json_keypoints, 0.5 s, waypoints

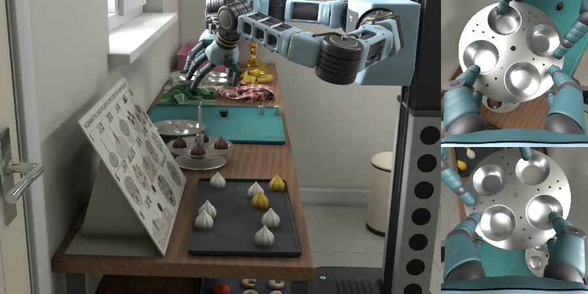R 527 77 222, 11 56 -82, 98 -20 0, 108, tips 18 -62 131, 19 62 131, -19 63 131, -19 -61 131. L 510 182 223, 28 -50 -82, -87 -49 0, 108, tips 19 62 131, 19 -62 131, -19 -62 131, -19 62 131. Base. Camera 407 1879 564, 4 -95 -30, -100 -5 1
{"right": {"points": [513.4, 9.9, 320.7, 464.4, 89.6, 222.1, 589.5, 64.4, 222.1], "thumb": [18.4, -61.9, 131.0], "index": [18.6, 61.9, 130.9], "middle": [-18.6, 62.6, 131.0], "ring": [-18.6, -61.3, 131.1]}, "left": {"points": [476.5, 242.0, 321.3, 454.4, 151.0, 222.9, 566.0, 213.0, 223.2], "thumb": [18.6, 62.1, 131.2], "index": [18.6, -61.9, 130.6], "middle": [-18.6, -61.9, 131.4], "ring": [-18.6, 61.8, 131.0]}, "base": [0.0, 0.0, 0.000]}

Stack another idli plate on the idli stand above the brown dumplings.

{"right": {"points": [512.5, 11.8, 321.8, 463.5, 91.4, 223.1, 588.9, 66.1, 223.2], "thumb": [18.4, -62.2, 130.4], "index": [18.6, 61.6, 131.4], "middle": [-18.6, 55.4, 132.3], "ring": [-18.6, -58.4, 131.8]}, "left": {"points": [476.4, 240.0, 321.1, 453.5, 149.1, 222.5, 565.8, 210.6, 222.9], "index": [18.6, -62.3, 130.9], "middle": [-18.6, -55.5, 133.1], "ring": [-18.6, 60.4, 131.8]}, "base": [0.0, 5.1, -0.001]}
